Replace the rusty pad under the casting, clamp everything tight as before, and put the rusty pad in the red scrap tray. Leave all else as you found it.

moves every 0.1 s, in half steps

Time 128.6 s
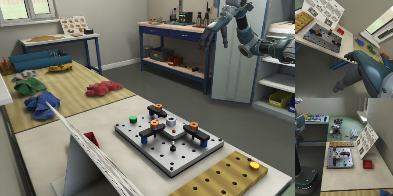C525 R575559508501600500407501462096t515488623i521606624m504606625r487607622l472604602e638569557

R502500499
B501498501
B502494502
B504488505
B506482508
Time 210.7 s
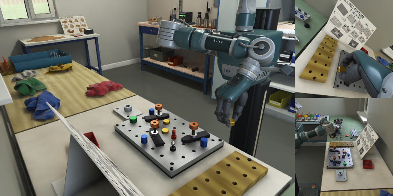C525 R558593404499600499408499462020t514527624i524562625m506562625r490542556l478542551e520536465

R420500585500540500500e445482559
R420500585501540502500e457452567
R420500585501540502500e470432573
R422500584502540499500e472442576
R426506580502538499500e465474571
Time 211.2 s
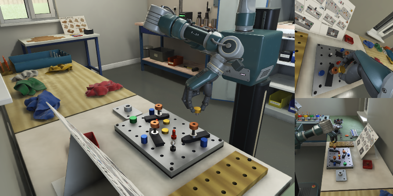C525 R536593426500600499400500497020t514527624i524562625m506562625r490542556l478542551e509524483

R442534562503530500500e466512544
R463560539501520502500e474532516
R484578516e485542494
R497578503e493544482
R503564500e496538483
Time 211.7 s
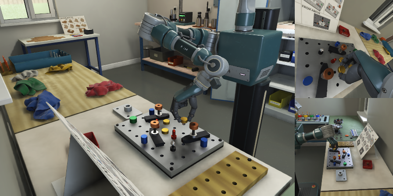C525 R529608434500600500400500509020t514527624i524562625m506562625r490542556l478542551e503531487

R503546500e498530486
R503532500e499522490
R502520499e500512494
hold
R503500500
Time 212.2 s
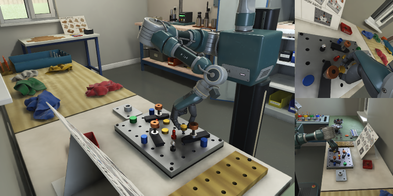C525 R529616434499600500400499509020t514527624i524562625m506562625r490542556l478542551e503536485

hold
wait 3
R503500497
hold
R504498499
hold
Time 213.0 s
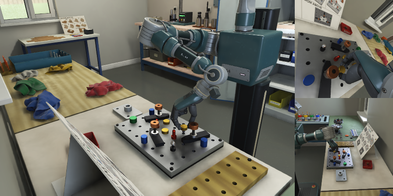C525 R529616433500600500400500509020t514527624i524562625m506562625r490542556l478542551e503536485

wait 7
R502502499
R500504500
R500506500
R500506500
R502506499
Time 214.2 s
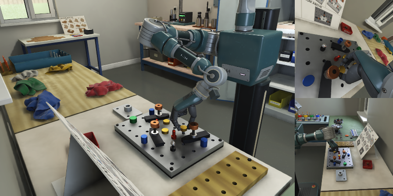C525 R529617433500600500400500509020t514527624i524562625m506562625r490542556l478542551e502536485

R503504500
R503504500
R503504500t504522494m499491497r499501500
R502504499
R502504499
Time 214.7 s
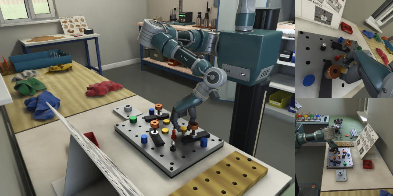C525 R529618433500600500400500509020t514527625i524562625m506562625r490543556l478542551e502537485

hold
hold
hold
R503504500
R503508500
R503510500
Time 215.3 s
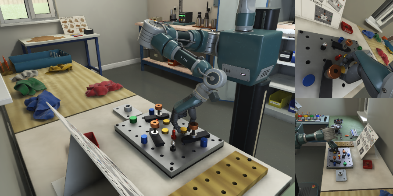C525 R529619433500600500400500509020t514527625i524562625m505562625r490543556l478542551e502538484

R502512499
R502512499
R502512499
R502510499
R503510500
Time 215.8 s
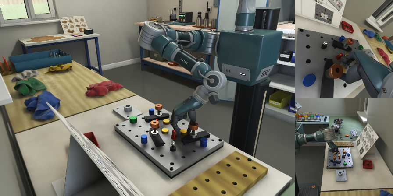C525 R529621433499600500400500509020t514527625i524562625m505562625r490543556l478542551e502539484

Rt503522493
hold
hold
R502506499
R502504499
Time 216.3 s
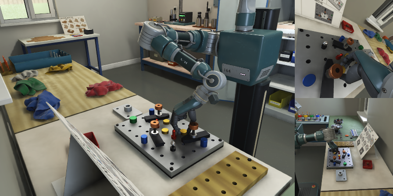C525 R529621433500600500400500509020t514527624i524562625m505562625r490543556l478542551e502539484

R503502500
R503500500
R503498500
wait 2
R503500500t501511497i499494498m500496498
R502502499t500499500i500499500m500499500
Ri500501500m500501500
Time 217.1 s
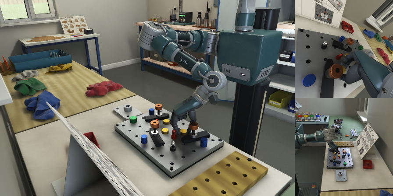C525 R529621433500600500400500509023t514525625i524564626m505563625r490543556l478542551e502539484

Rt500499500i500502500m500502500
R503502500t500499500i500502500m500502500
R503498500t500497500i500503500m500503500
R503486500t501493500i500508500m500508500r500499504l500499503
R503468500
R503442500t501498500m501505500r500498507l501498506e503462513
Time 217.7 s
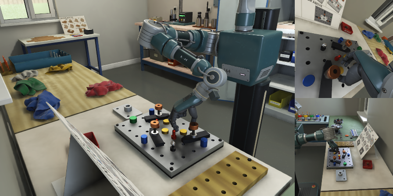C525 R529617433500600500400500509037t514519625i524572626m505571625r490542559l478540553e502537485

R501420502m501502500l501500503e504452520
R498408507500492500500t500502500r500501503l500500503e498446538
R487412516500476500500r500500502l500500502e489448562
R466438537501442502500t500501500r500500502e466464612
R445470556501412502500r500499502e450494667
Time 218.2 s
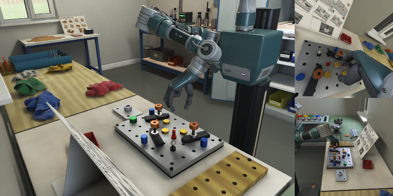C525 R524597438499600500402499480036t515521625i524572626m506572625r490541565l478540558e499525500

R434490568501398502500l501500501e452522707
R436496567501398502500e474536721
R445498559501408502500e502540695
R455498549501420502500l500499501e516544662
R458500543501426502500e524546628
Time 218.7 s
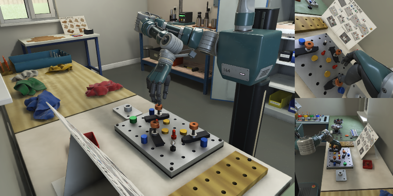C525 R509596454500600500449500414036t515521625i524573626m506572625r490540566l479539559e495533550

R458500543501430502500
R459500542501434502500
R461500541501436502500
R463500539501434502500
R463498539500432500500
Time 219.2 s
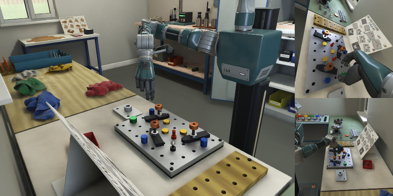C525 R498597465499600500507500400036t515521625i524573626m506572625r490540566l478539560e500542569

R462500542500432500500
R459500545501428502500
R455498549501418502500
R450498552501410502500
R445500559503402500500
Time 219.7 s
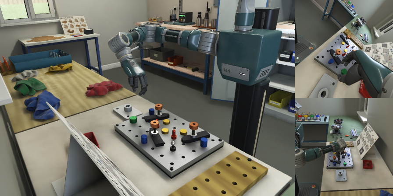C525 R486596477499600500565500424036t515521625i524573626m506572625r490540566l478539560e499547567

R442502562503396500500
R444516560503400500500
R451536554503410500500e477504441
R469558534503442500500
R488570513503474503500
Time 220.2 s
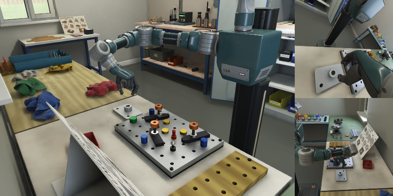C525 R472606491501600499600499493036t515521625i524573626m506572625r490540566l478539560e493549554

R500564503
R503544500
R503522500
R503508500
hold
hold
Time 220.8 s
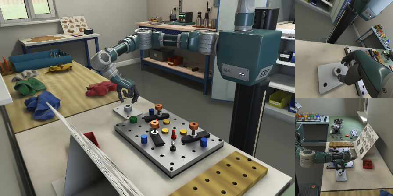C525 R472614491499600500600501495036t515521625i524573626m506572625r490540566l478539560e492553553

R502504499t500495500i500504500m500505500
R502510499t500493500i500506500m500507500
R502520499
R503526500
R503528500e499506496
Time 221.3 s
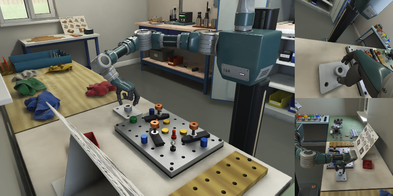C525 R472618491499600500600501495049t515515625i524578626m506579625r490540566l478539560e492555553

R503524500e498506494
R503518500e498504494
R503514500
hold
hold
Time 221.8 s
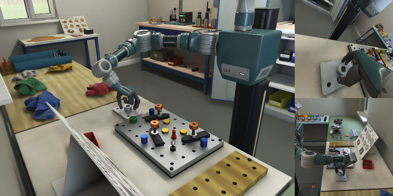C525 R472623491499600500600501495049t515515625i524578626m506579625r490540566l478539560e492555552

R502500499
hold
Rt500505500i500497500m500497500
Rt500507500i500494500m500495500
Rm500495500
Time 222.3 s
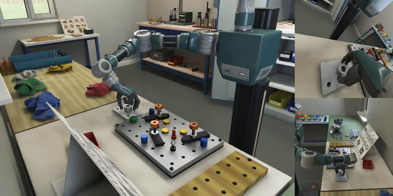C525 R471623491499600500600501495043t515518625i524576626m506577625r490540566l478539560e492555552

Rt500505500i500494500m500495500
Rt500504500i500494500m500495500
Rt500499500i500494500m500495500
Ri500499500m500495500
Rt501506499i499496499m500498499
Rt502520495i499491497m500494497r500500498l501501498
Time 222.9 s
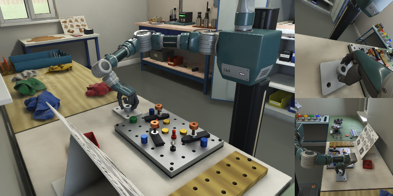C525 R471623491499600500600501495033t515521625i524569626m506570625r490540566l478539559e492555552

Rt503530491i498486496m499489495r500500497
Rt502524494i499488497m500491497l501501497
R506490500t502522494i498488497r500500497
R506478500m500491497r500500497l500500498
R503460500t502524493i498487496m499490496l500500498
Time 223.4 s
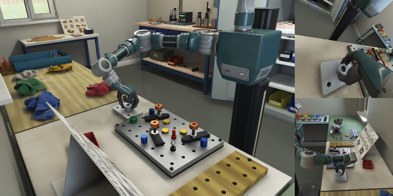C525 R472621491499600500600501494031t515523624i524569625m506569625r490540561l479540556e492555552

R503442497t503527492i498485496m499488496r500500497l500500498
R504420499t503529490i498484495m500487495l500501498
R504406499t504531489i498483495m500487495r500501497l500501498e504470505
R503400500l500501498e503466500
R507404496i497483495r500501498l500501498e502468496
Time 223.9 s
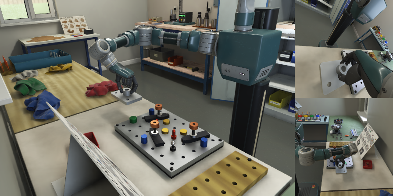C525 R472599491499600500600501495030t514524624i525569625m506569625r490541558l478541552e493549554

R526418475e498472486
R548436449e496476477
R569464426r500501499e493484467
R580486415e492490462
R584498411e491492455
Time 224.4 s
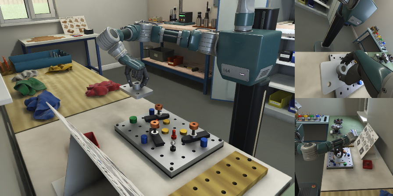C525 R486589475499600501600501495030t515524624i524569625m506569625r490542556l478542551e492543547

R584498411e491490445
R584498411e491494440
R584498411e494490437
R584498411e496490427
R583500412e499492425
